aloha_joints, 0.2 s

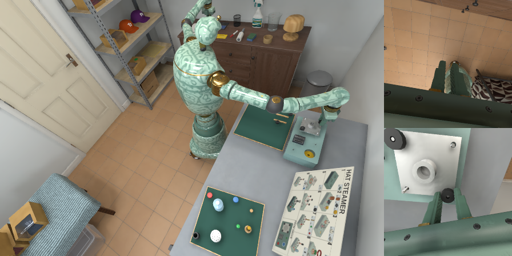R joints 90 59 -77 46 -134 113 161, 522 -594 111, 0 -1 -100, 53 85 -1, 23. L joints 77 84 -43 70 141 -152 -96, 364 659 233, -1 0 -100, 62 -78 -1, 11. Torso joints 329. Base. Camera -218 -971 1072, 4 58 -81, 92 -33 -19
[1.340, 1.469, -0.754, 1.218, 2.464, -2.650, -1.678, 0.10, 1.574, 1.031, -1.351, 0.795, -2.346, 1.964, 2.810, 0.21, 0.329, 0.000, 0.000, 0.000]

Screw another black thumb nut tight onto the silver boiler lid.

[1.341, 1.469, -0.755, 1.218, 2.465, -2.651, -1.677, 0.10, 1.570, 1.033, -1.350, 0.799, -2.344, 1.961, 2.813, 0.30, 0.329, 0.000, 0.000, 0.000]
